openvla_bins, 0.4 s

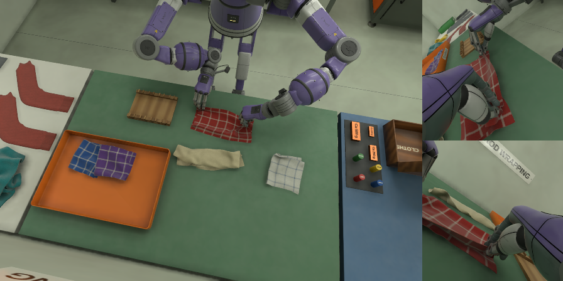R -40 -157 1080, -18 81 56, -23 52 -82, 0, tips 14 43 126, 23 52 126, 3 50 127, -12 47 122. L 165 -92 1059, -2 38 93, 98 19 -5, 0, tips 15 -42 123, 21 -55 125, 4 -53 124, -13 -49 122. Base. Camera 971, 2 -38 -93

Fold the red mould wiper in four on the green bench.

128 128 129 127 127 128 2 128 128 128 128 128 128 128 128 128 128 128 128 128 128 129 128 128 128 0 128 128 128 128 128 128 128 128 128 128 128 128 128 128 128
